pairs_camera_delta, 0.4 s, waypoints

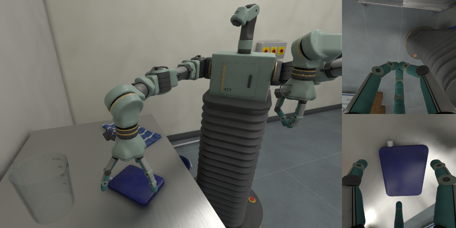R -117 190 557, 0 91 41, 89 -19 42, 142, tips 0 -82 146, 71 41 146, -71 41 147. L 393 29 615, 0 91 41, -82 -24 52, 0, tips 0 8 146, 5 -4 147, -8 -3 147. Camera 446, 0 -91 -41

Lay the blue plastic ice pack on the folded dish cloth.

R: position x=+14 y=+10 z=+13 rotation rx=-0.3 ry=-2.2 rz=-1.2 thumb thumb_x=+0 thumb_y=+0 thumb_z=+0 index index_x=+0 index_y=+0 index_z=+0 middle middle_x=+0 middle_y=+0 middle_z=+0 | L: position x=+0 y=+0 z=+0 thumb thumb_x=+0 thumb_y=-3 thumb_z=-2 index index_x=-5 index_y=+3 index_z=-2 middle middle_x=+5 middle_y=+2 middle_z=-2
